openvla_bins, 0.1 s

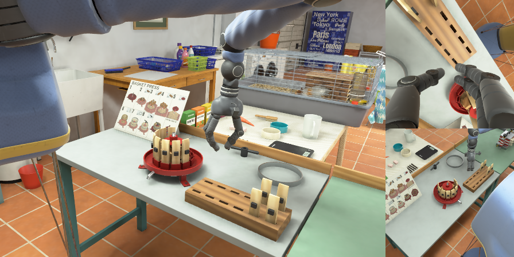R 103 55 1071, -10 94 32, -98 -4 -21, 22, tips 0 -23 176, 15 21 178, -15 22 178. Base. Camera 1415, 4 -94 -34

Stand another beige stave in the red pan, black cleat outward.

135 132 122 127 159 139 37 128 128 128 128 128 128 128 128 128 128 128 128
